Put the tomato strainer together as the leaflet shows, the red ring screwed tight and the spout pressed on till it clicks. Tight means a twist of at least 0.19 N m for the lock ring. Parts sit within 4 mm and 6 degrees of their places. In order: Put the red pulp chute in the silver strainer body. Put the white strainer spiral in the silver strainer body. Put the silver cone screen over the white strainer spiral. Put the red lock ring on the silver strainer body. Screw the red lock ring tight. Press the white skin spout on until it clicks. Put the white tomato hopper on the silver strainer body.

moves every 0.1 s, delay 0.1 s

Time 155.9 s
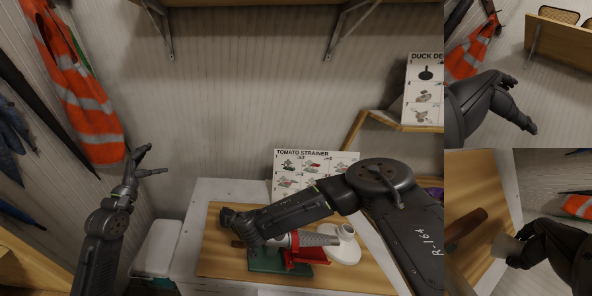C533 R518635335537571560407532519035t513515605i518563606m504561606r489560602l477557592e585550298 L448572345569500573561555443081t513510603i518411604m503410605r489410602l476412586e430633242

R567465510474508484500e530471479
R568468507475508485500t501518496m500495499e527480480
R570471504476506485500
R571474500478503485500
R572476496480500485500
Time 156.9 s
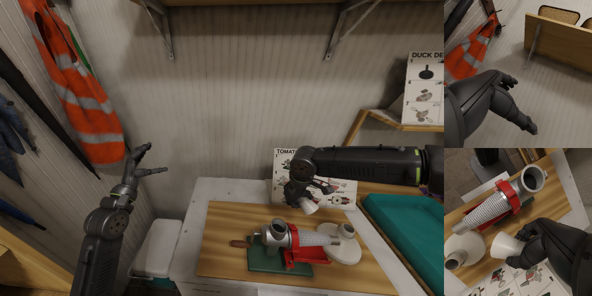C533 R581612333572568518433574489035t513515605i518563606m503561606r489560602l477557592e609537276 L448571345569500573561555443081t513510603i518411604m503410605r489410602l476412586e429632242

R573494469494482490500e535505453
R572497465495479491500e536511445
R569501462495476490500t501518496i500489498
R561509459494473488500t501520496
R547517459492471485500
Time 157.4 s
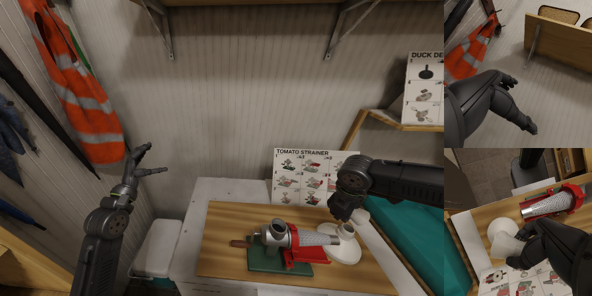C533 R613611320572560536451580465035t512515604i518563606m503561606r489560602l477557592e625543251 L448571345569500572561555443081t513510603i518411604m503410605r489410602l476412586e429632242

R517527466489473483500
R489534476488477482500
R470533487490483484500
R464528494492489488500t501518496i499489498
R467521497495493492500
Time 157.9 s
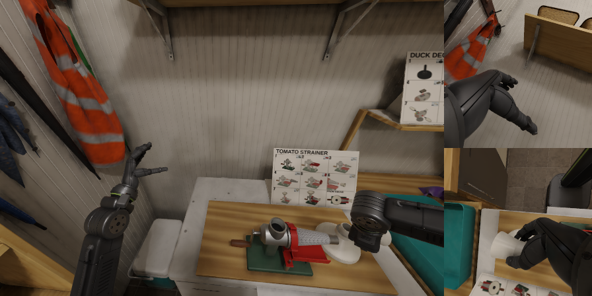C533 R614623310569550553487580441035t512515605i518563606m503562606r489560602l477557592e624546255 L448571345569500573561555443081t513510603i518411604m503410605r489410602l476412586e429633243

R472515497496496494500
R476512498497498496500e481497535
R479509500498499497500l497499500e481497531
R486505501499499498500
hold
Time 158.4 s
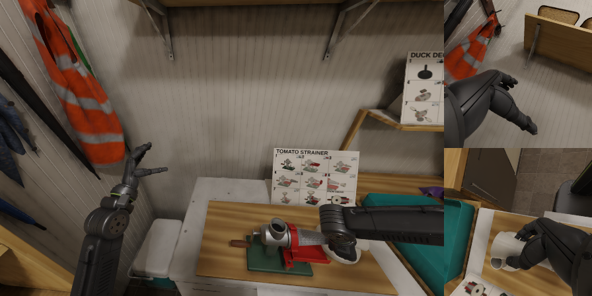C533 R603629309570547554498577436035t512515605i517563606m503561606r489560602l477557592e617545270 L448571345569500573561555443081t513510603i518411604m503410605r489410602l476412586e429633243

hold
R500499498
hold
hold
R497500498500499502500
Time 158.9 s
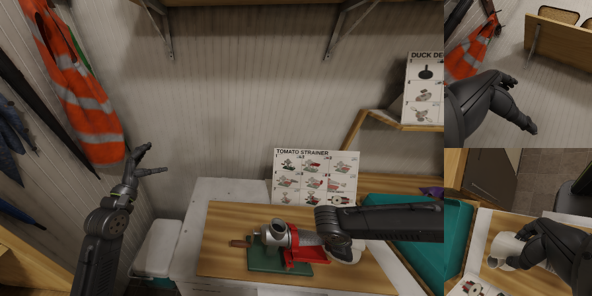C533 R602630309570547554498577436035t512515605i517563606m503561606r489560602l476557592e616545270 L448571345569500573561555443081t513510603i518411604m503410605r489410602l476412586e429633243

R495501497500499504500
R492501496
R491500497
R491500499
R492500500
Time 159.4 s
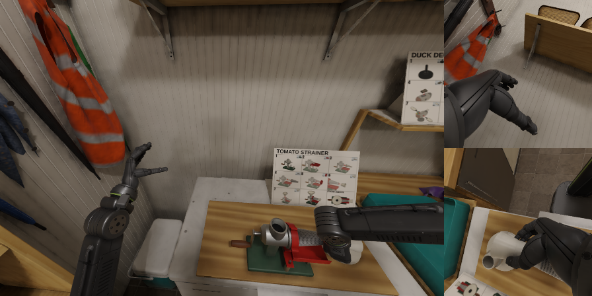C533 R600630308568549555496577436035t512515605i517563606m503561606r489560602l476557592e616545270 L448571345569500573561555443081t513510603i518411604m503410605r489410602l476412586e429633243

R492500500
R490499500t498517496l501500500
R488498500
R489499499t496516497r500498500
R492499499
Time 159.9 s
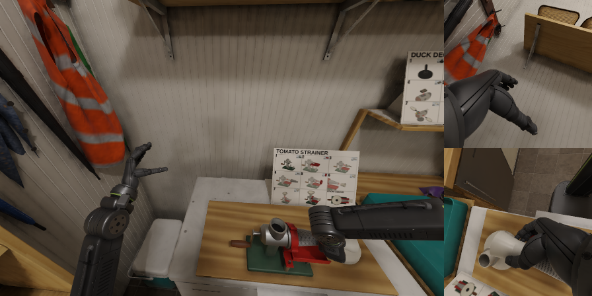C533 R596630309568549555496577436034t513515604i517563606m503561606r489559602l477557592e614545273 L448571345569500573561555443081t513510603i518411604m503410605r489410602l476412586e429633242

hold
Rt499517497i500492499
Rt499516497i500493499m500497499
Ri500494499
Rt499515497
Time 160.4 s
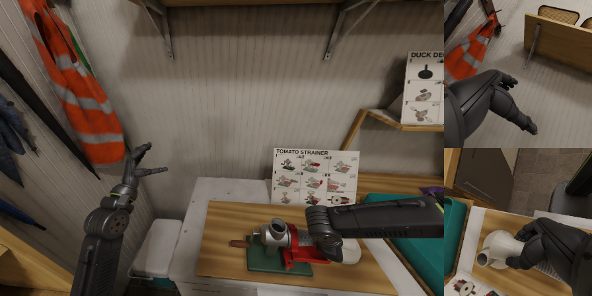C533 R595630309568549555496577436034t512514605i518562606m503560606r489558602l477557592e614545274 L448571345569500573561555443081t513510603i518411604m503410605r489410602l476412586e429633242

Rt499514498
hold
R499500499i499494499
R501500499t499513498i499495499m500498499
R503499498
R504499498
Rt500515497i500494498m501497499
Rt501516497i500493498
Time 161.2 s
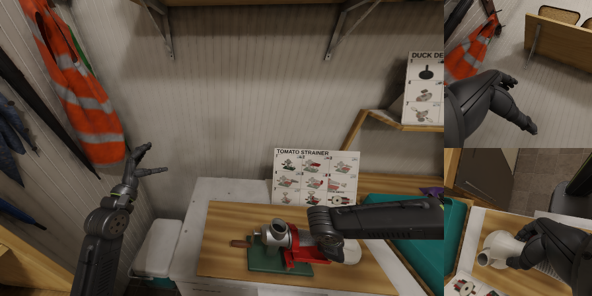C533 R596630309568549555496577436035t511514605i517562605m504561605r489558602l477557592e615545273 L448571345569500573561555443081t513510603i518411604m503410605r489410602l476412586e430633242

Rt501517497i500492499
Rt502521496i500490499m500495499r501497499
Rt502522495i500489498
Rt502517497i500492498m500496499
Rt500505499i500497499m500499499r500499500
Rt500499500i500501500m500501500r500501500l500501500
Rt500499500i500502500m500502500r500502500l500502500
Rt500499500i500502500m500502500r500502500l500503500
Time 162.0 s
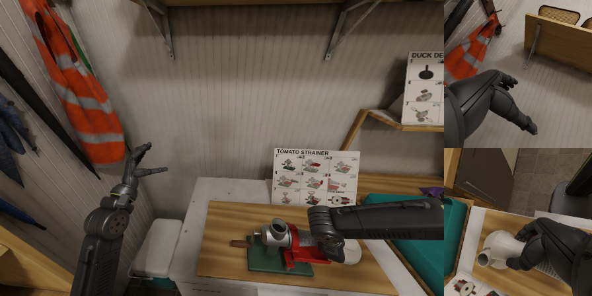C533 R596630309568549555496577436038t510512605i517563605m503562605r489560602l477557592e615546273 L448571345569500573561555443081t513510603i518411604m503410605r489410602l476412586e430633242

Rt501498500i500503500m500503500r500503500l500503500
Rt501495500i500505500m500506500r500507500l500507500
Rt502490500i500510500m500511500r500512500l500516500
Ri500510500m500511500r500513500l500515499
Rt501495500m500508500r500510500
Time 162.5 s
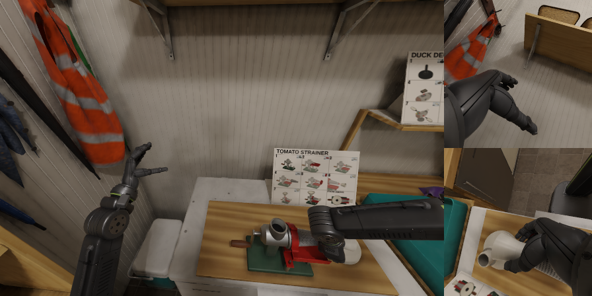C533 R596630309568549555496577436058t512503605i517573605m503573605r489572602l477575592e615546273 L448571345569500573561555443081t513510603i518411604m503410605r489410602l476412586e429633242

Rl500504499
Ri501501500
R499499499
R495497496e496496504
R491494492e496492504
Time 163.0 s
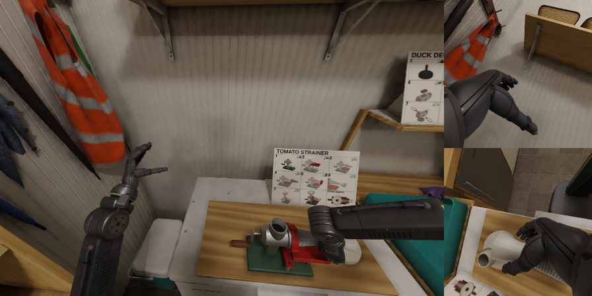C533 R596630308568549555496577436062t512501605i518576605m503577605r489577602l477577591e614545273 L448571345569500573561555443081t513510603i518411604m503410605r489410602l476412586e429633242

R487490488e494488505
R484488487e491486507
R481486485500504502500e490485507
R480485484499510505500e492485504
R480484484499517509500e495482499
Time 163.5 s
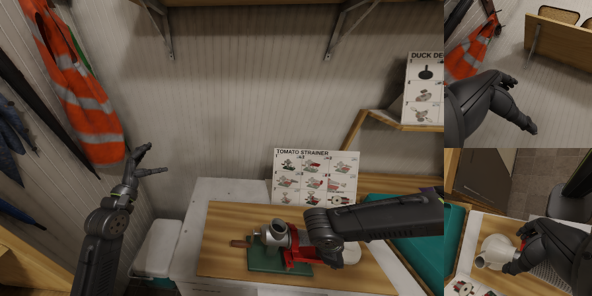C533 R589625303569551552491577436062t512501605i518576605m503577605r489577602l477577591e611539275 L448571345569500573561555443081t513510603i518411604m503410605r489410602l476412586e429633242

R482483486499524512500e500484493
R486482488500529515500e508489484
R491482491501532517500t500499500i500502500m500501500r500501500l500502499
R499483495502533518500
R506484498503533518500t500498500i500502500m500502500r500502500l500503499
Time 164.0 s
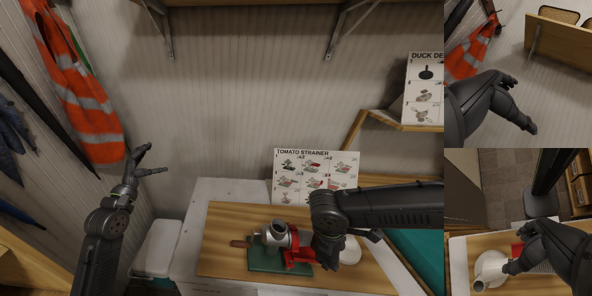C533 R584618297571567522450570450064t512501605i518578605m503577605r489578602l477577591e616536267 L448571345569500573561555443081t513510603i518411604m503410605r489410602l476412586e429632242

R514485503503533518500
R521486506504533518500t500498500i500502500m500502500r500502500l499504498
R527488510505533518500m500502500
R532490512505532518500t500498500i500502500m500502500r500502500l499503499
R535492514505532517500m500502500e514529464
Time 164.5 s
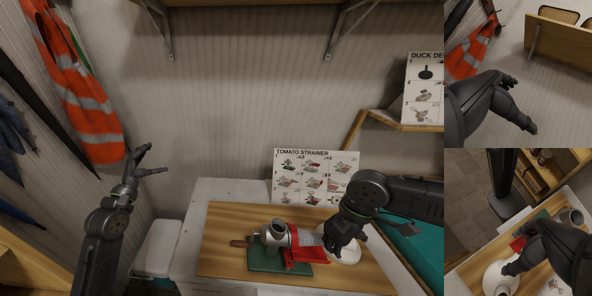C533 R592613300553585494415552489070t512498605i518580605m503580605r489580603l477579590e627545247 L448571345569500573561555443081t513510603i518411604m503410605r489410602l476412586e429632242

R537494515504532517500t500498500i500502500m500502500r500502500e510528471
R537497514502532517500l500502499e507524477
R537499514501532518500t500498500i500502500m500502500r500502500
R536502514500532518500l500501499
R535505514499532519500i499502500m500502500r500502500l500502499
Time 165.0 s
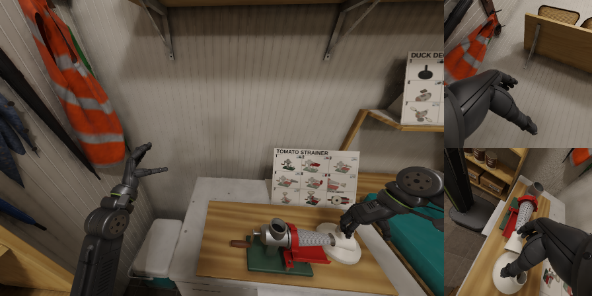C533 R608612306519596478410526536075t512495604i518583605m503583605r489583603l477582589e630555237 L448571345569500573561555443081t513510603i518411604m503410605r489410602l476412586e429633243

R534508513498532519500
R534510513497531519500t500499500i500501500m500502500r500502500
R533513512496531520500l500502499
R532515512496530520500e498508512 Le501500501
R530517512495530520500e498511516
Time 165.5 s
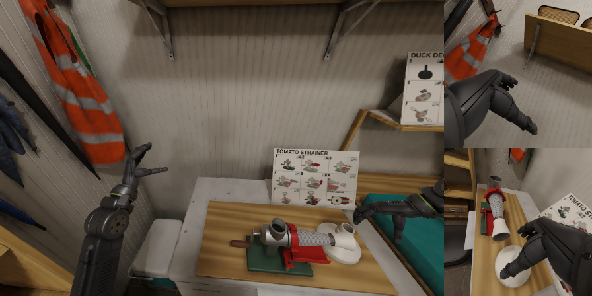C533 R622617312476593474433504574079t512494604i518585605m503585605r489585603l477585587e629557240 L448571345569500573561555443081t513510603i518411604m503410605r489410602l476412586e429633243

R529519511495530520500e497516517 Le498499500
R527520511495530520500e495519517
R525522510495531520500e495526514
R521523509496530520500e495533509
R517523508496530520500e495538501
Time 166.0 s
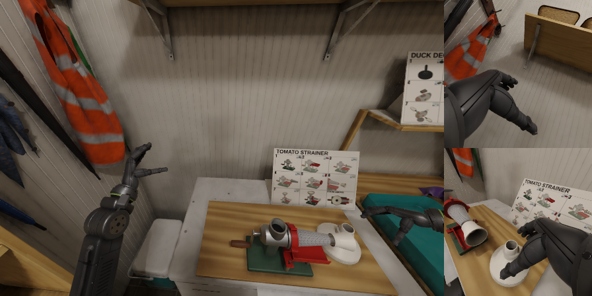C533 R633626318438577487474495597079t512494604i518585605m503585605r489585603l477585587e628567246 L448572345569500573561555443081t513510603i518411604m503410605r489410602l476412586e428632242

R513523507497528518500e494537494
R508522506497526516500e495532490
R503519504497523513500e497524485
R498517503498519511500e498519484
R494514502499515509500e498514483
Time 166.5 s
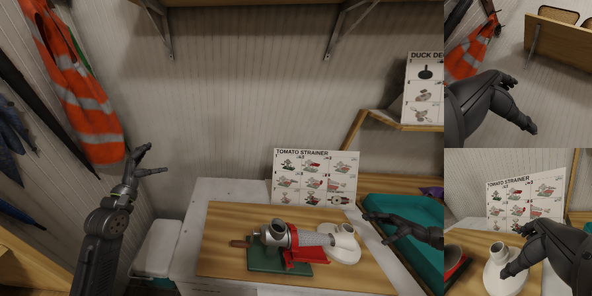C533 R637634322421560512514499599079t512494604i518585605m503585605r489585603l477585587e626579242 L448571345569500573561555443081t513510603i518411604m503410605r489410602l476412586e428632242

R493511501499512507500e499511485
R494507501500508504500e499507489
R496503500500504502500
hold
R498499499
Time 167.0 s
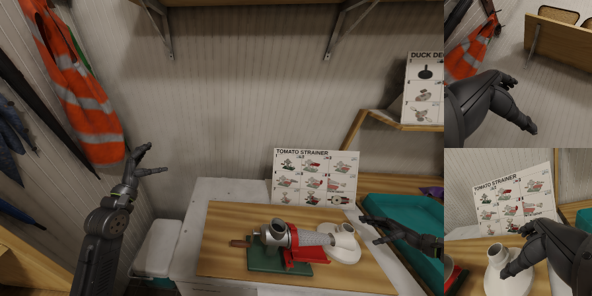C533 R635637323419555521525501597079t512494604i518585605m503585605r489585603l477585587e626582238 L448571345569500573561555443081t513510603i518411604m503410605r489410602l476412586e429632243

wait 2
Rt501499500i500501500
Rt501498500i501502500m501501500r500487500l500495502
Rt500497499i502503499m501503500r501463490l502474504
Rt500497499i502503499m502504500r502451465l505452489
Rt500497499r502466458l505455465
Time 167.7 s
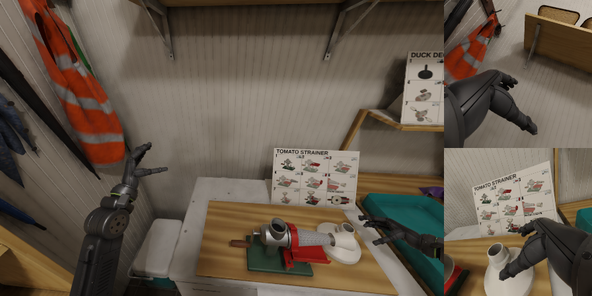C533 R635637323419555521525501597080t513491604i519586605m504588606r490546590l477555590e626582238 L448571345569500573561555443081t513510603i518411604m503410605r489410602l476412586e429632243

Rr501487466l505477463
Rl501497475
Rl500501493
R498499499t500504502i500498501m500498500l500501496
R494503500t500506502i500499501m500499500l500500498
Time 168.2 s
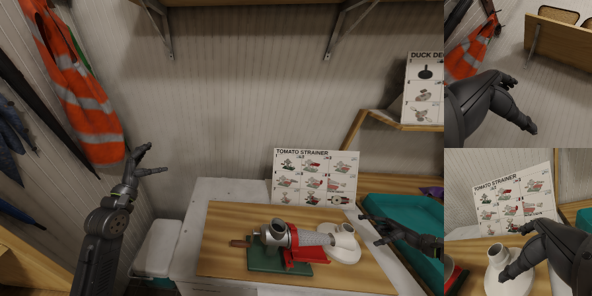C533 R635637323419555520525501597080t513490603i520588605m505589605r491533556l482533552e626582238 L448571345569500573561555443081t513510603i518411604m503410605r489410602l476412586e429632243

R488508501t500512502i500496501m500497500r500501498l500500498e497507497
R482513503t500501500i500496500m500496500r500501500e496511497
R478516504500500499500t500501500i500501500m500499500e495515496
R478517504t500507501i500499500m500496500r500500499l500500499e494516496
R480516503t499500500i500502499r500499500l501500500e494516497
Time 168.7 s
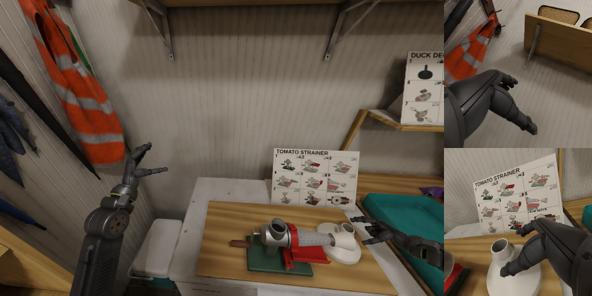C533 R628643324419556520525501597073t513498605i520582606m505585605r491534555l482533550e624587236 L448571345569500573561555443081t513510603i518411604m503410605r489410602l476412586e429632242

R483514503t500498499i500500499e494514498
R485511503t500496499i500503498r500500501e494513499
R488509502i500503498
R490507501i501504498
R493504500i501504498
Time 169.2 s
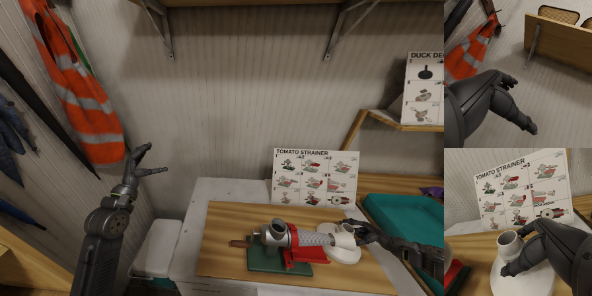C533 R622649326420556520525501597071t513497605i519579607m505582605r491534556l483533550e622592236 L448571345569500573561555443081t513510603i518411604m503410605r489410602l476412586e429632242

Rt500503501i500506499m500498500
Rt500500499i500507498m500500499
Rt500499500i500502499m500501500
Rt500499500i500500499m500501500
Rt500499500i500498500
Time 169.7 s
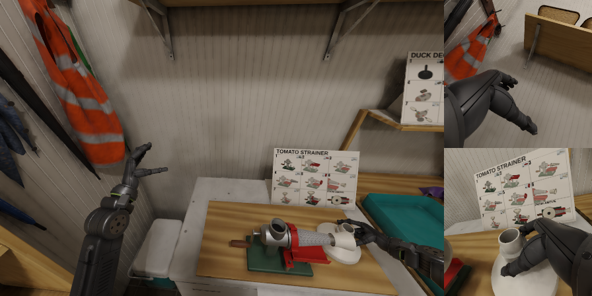C533 R622649326420556520525501597074t513496605i520583606m505582605r491534556l483533550e622592236 L448571345569500573561555443081t513510603i518411604m503410605r489410602l476412586e429632243

hold
hold
R498498499
hold
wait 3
R500500500500500501500t500502500i500499500m500497500e497505502
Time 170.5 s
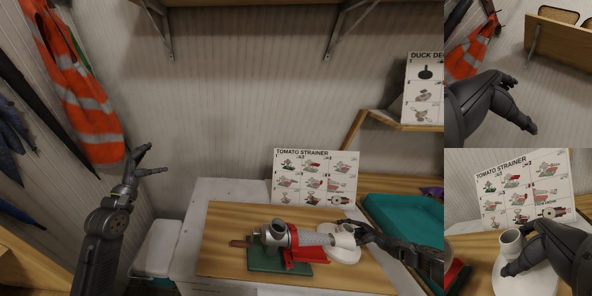C533 R621649326420556520525500597073t513496605i520582606m505582605r491534556l483533550e622592235 L448571345569500573561555443081t513510603i518411604m503410605r489410602l476412586e429632243

Rt500504500i500496500m500495500e497505502
Rt500504500m500495500
Rt500504500i500497500m500495500
Rt500504500i500497500m500495500
Rt500504500i500497500m500495500
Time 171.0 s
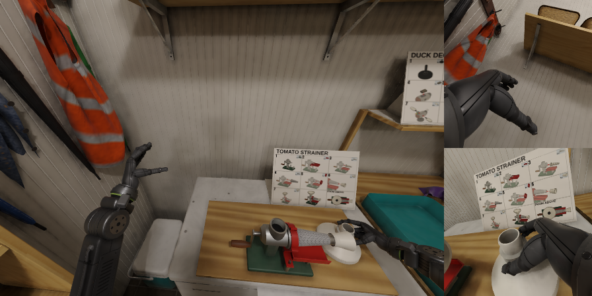C533 R622649326419555520525501597061t513502605i520577606m505575605r491534556l483533550e621593236 L448571345569500573561555443081t513510603i518411604m503410605r489410602l476412586e429632242

Rt500504500i500497500m500495500
Rt500504500i500497500m500499500
Rt500504500i500497500m500501500
Rt500499500i500497500m500501500
Ri500497500
R499499499i500497500
Ri500496500
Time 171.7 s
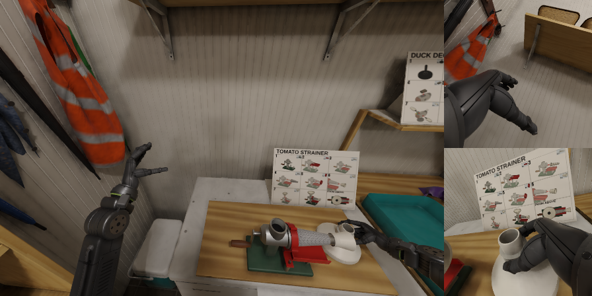C533 R622649326419555520525501597055t513504605i520571606m505574605r491534556l483533550e621593236 L448571345569500573561555443081t513510603i518411604m503410605r489410602l476412586e429632242

Ri500501500
Rt500509500i500497500m500495500r500500499l500500499
Rt501518499i500493500m500491499r500500497l500500498
Rt501523497i499489499m500489498
Rr500500497l501500498
R499498499t502523497i499488499m499487498l501500498
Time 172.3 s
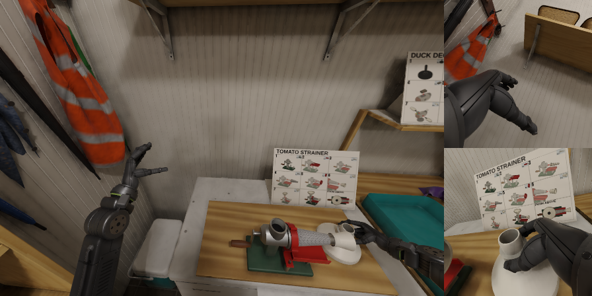C533 R622649326419555520525501597050t512508605i519570606m506572605r492534553l482533548e621593236 L448571345569500573561555443081t513510603i518411604m503410605r489410602l476412586e429632243

R499495499i500488498m499488498r500500498
R499491499r500500498l500500498e501498496
R499486499r500500498l500500498e502497494
R499483499e502497492
R499480499t502523496r500501498l500501498e503496492
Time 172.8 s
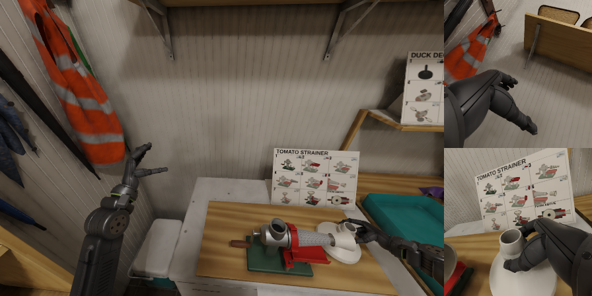C533 R622645326419555520525501597050t513508605i520569605m506571605r492533550l482533545e622592234 L448571345569500573561555443081t513510603i518411604m503410605r489410602l476412586e429632242

R499481499e502497492
R499486499e501498495
hold
Rr500501499l500501499
hold
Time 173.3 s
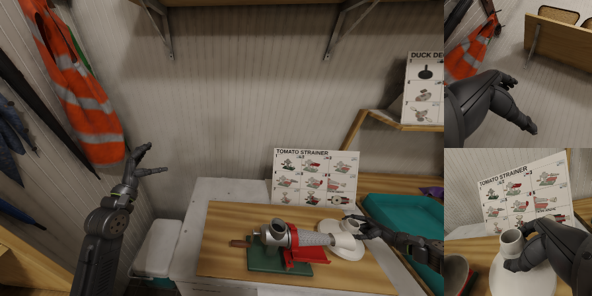C533 R622640326419555520525501597050t513508604i520570605m506571605r492535548l482535543e623591232 L448571345569500573561555443081t513510603i518411604m503410605r489410602l476412586e429632243

hold
R498491502502500496500
R496482505503499492500r500501499e503493495
R492475509504498488500
R487471511505497485500
R479468514506495481500
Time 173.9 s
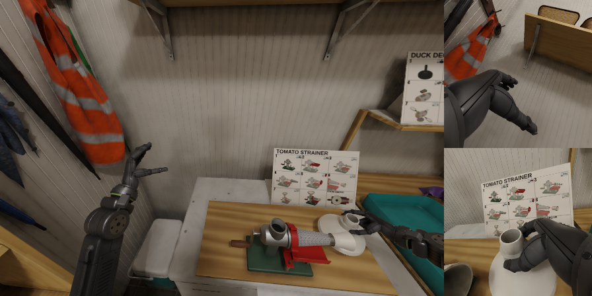C533 R620634329426564521523494597050t513508604i520570605m506571605r492536547l482535543e625587230 L448571345569500573561555443081t513510603i518411604m503410605r489410602l476412586e429632242

R469467517507492477500
R458467521507488473500
R448468522508485470500
R441471522508483469500
R436475522507482468500
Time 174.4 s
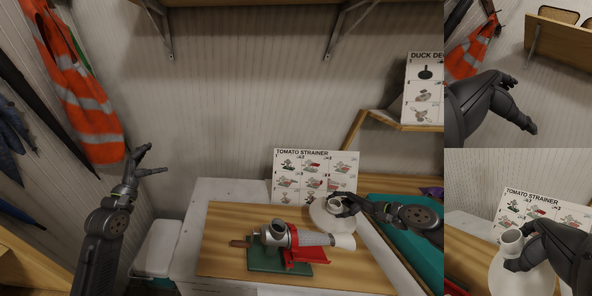C533 R602621338455587518498479598050t514508604i520570605m506571605r492536547l482535543e628577234 L448571345569500573561555443081t513510603i518411604m503410605r489410602l476412586e429632242

R434479520507482468500
R435481518508484468500
R439482513510486467500
R443483508512488467500
R448484502515490467500
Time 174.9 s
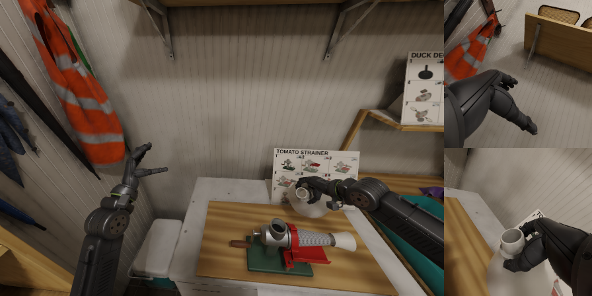C533 R576614346497597524463477590049t514508604i520570605m506570605r492536547l482535543e622585250 L448572345569500573561555443081t513510603i518411604m503410605r489410602l476412586e429632242

R454486496517492467500
R460487491519494468500
R465488487521495469500t500522497
R470489484522496470500
R474490481523497470500
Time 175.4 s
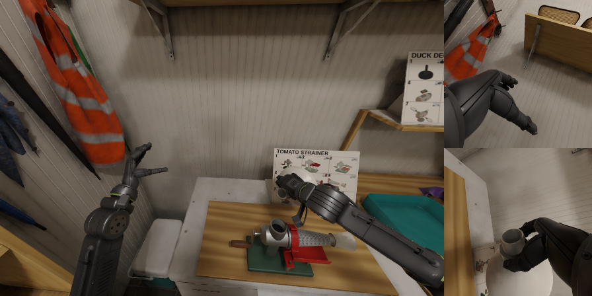C533 R559608343538577551443476579049t514508604i520570605m506570605r492536547l482535543e615594258 L448571345569500573561555443081t513510603i518411604m503410605r489410602l476412586e429632242

R478491478524498471500
R481491476524498471500
R484492474525498472500e486527488
R487493473525499472500e484534476
R490495473525499472500e484537466
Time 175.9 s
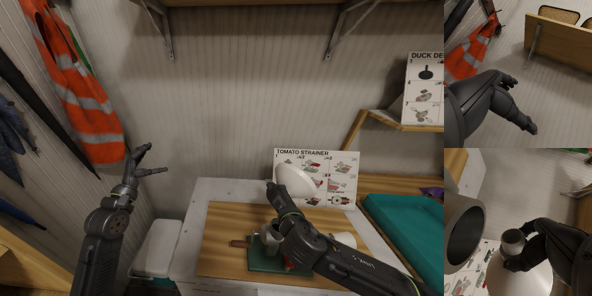C533 R552603334561531573430477567049t514508604i520570605m506570605r492536547l482535543e609605255 L448571345569500573561555443081t513510603i518411604m503410605r489410602l476412586e429632242

R491496473524499471500e486532461
R492497473524499470500e493520465
R492498473523499469500e500508474
R493501475522499470500
R494503478520498473500
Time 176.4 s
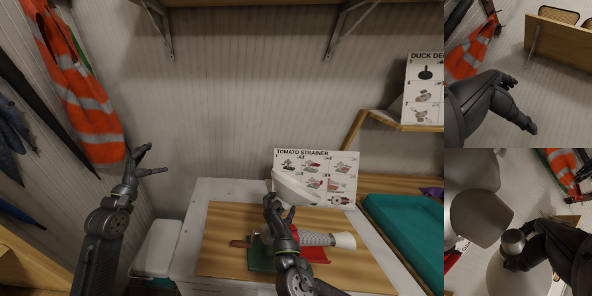C533 R548600322561475576421487559049t514508604i520570605m506570605r492536547l482535543e606613241 L448571345569500573561555443081t513510603i518411604m503410605r489410602l476412586e429632243

R495504481517498477500
R496505484514499480500
R497507487511500484500t499523497
R498509490508500487500
R498511493506500490500
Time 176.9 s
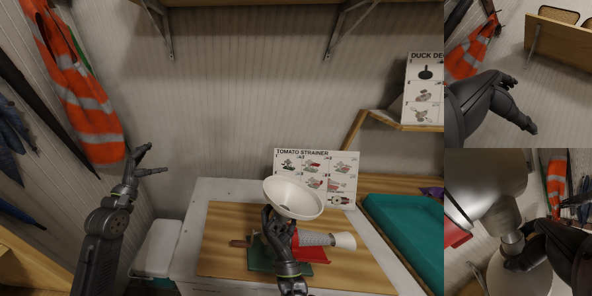C533 R546601315547444568418499557050t513508605i520569605m506570605r492536547l482535543e609611238 L448571345569500573561555443081t513510603i518411604m503410605r489410602l476412586e429632243

R499512495504499493500
R499509496
hold
hold
hold
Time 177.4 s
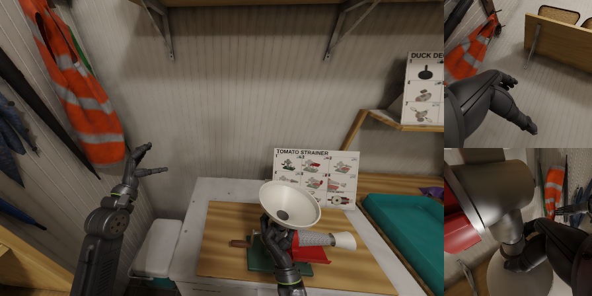C533 R545605314543439566417502556050t512507605i520569605m506570605r492536547l482535543e609611237 L448571345569500573561555443081t513510603i518411604m503410605r489410602l476412586e429632243

hold
hold
R501500500t502523496i500489499m498490498
hold
hold
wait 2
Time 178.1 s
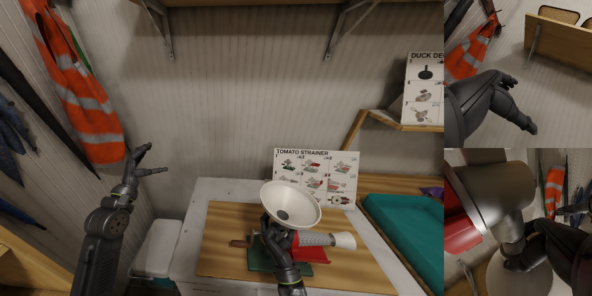C533 R546605314543439566417502556049t514508604i520570605m505571605r492536547l482535543e609611237 L448571345569500573561555443081t513510603i518411604m503410605r489410602l476412586e429632243

R500501499502501498500
R500502499503501496500
R500503499504500495500
R500504499504500495500
R500506499503500496500t499522497i499488499m500489498
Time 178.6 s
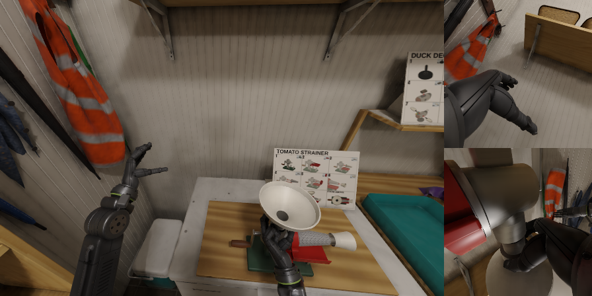C533 R546606314540434564418504556049t514508604i520570605m505571605r492536547l482535543e609611238 L448571345569500573561555443081t513510603i518411604m503410605r489410602l476412586e429632243

R500507499
R500507498
R500506498
R500507499
R500508499
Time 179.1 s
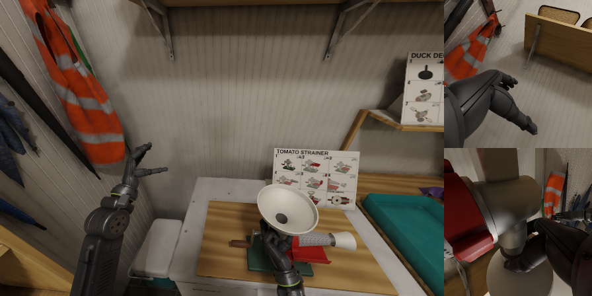C533 R546609314539432563418505557049t512508604i520569605m505570605r492536547l482535543e608612238 L448571345569500573561555443081t513510603i518411604m503410605r489410602l476412586e429632243

R500510499
R500510499
R500510499
R500508499
hold
